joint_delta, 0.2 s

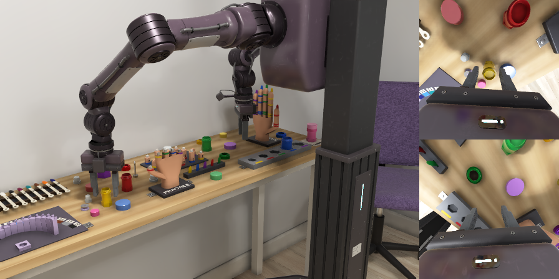R joints 86 20 -113 108 -67 -11 120, 359 -42 839, 0 0 -100, 83 -55 0, 55. L joints 59 91 -95 90 -55 1 44, 316 555 803, 0 0 -100, -70 -71 0, 47. Torso joints 760. Base. Camera -810 1126 1364, 72 -62 -31, -65 -76 -1

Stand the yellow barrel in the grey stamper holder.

R510430509372501561409500 L502502502502497500500500 T498 B500500500
